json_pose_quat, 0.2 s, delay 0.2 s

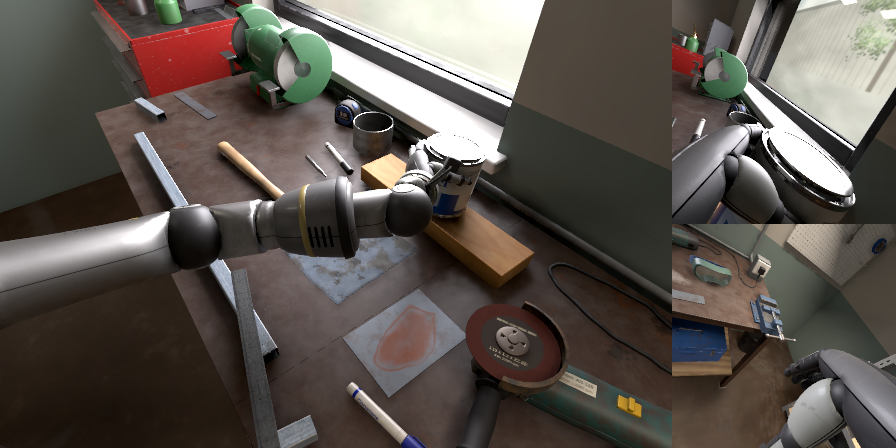R 529 -287 286, 0 0 -100, 100 0 0, 81, tips 13 -10 103, 18 89 104, 3 90 105, -11 90 102, -24 88 86. L 749 712 134, 72 59 -36, 60 -80 -9, 81, tips 13 7 104, 16 -102 95, 2 -101 98, -11 -98 97, -24 -94 81. Camera 658 129 536, -14 70 -70, 98 18 -2
{"right": {"position": [0.529, -0.287, 0.286], "rotation": [0.001, -0.707, -0.707, 0.001], "gripper": 0.081, "thumb": [0.013, -0.010, 0.103], "index": [0.018, 0.089, 0.104], "middle": [0.003, 0.090, 0.105], "ring": [-0.011, 0.090, 0.102], "little": [-0.024, 0.088, 0.086]}, "left": {"position": [0.749, 0.712, 0.134], "rotation": [0.215, -0.791, -0.236, -0.522], "gripper": 0.081, "thumb": [0.013, 0.007, 0.104], "index": [0.016, -0.102, 0.095], "middle": [0.002, -0.101, 0.098], "ring": [-0.011, -0.098, 0.097], "little": [-0.024, -0.094, 0.081]}}

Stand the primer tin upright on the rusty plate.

{"right": {"position": [0.528, -0.288, 0.286]}, "left": {"position": [0.756, 0.708, 0.151], "rotation": [0.194, -0.823, -0.233, -0.481], "thumb": [0.013, -0.034, 0.103], "index": [0.017, -0.086, 0.101], "middle": [0.004, -0.086, 0.101], "ring": [-0.010, -0.090, 0.100], "little": [-0.024, -0.095, 0.080]}}
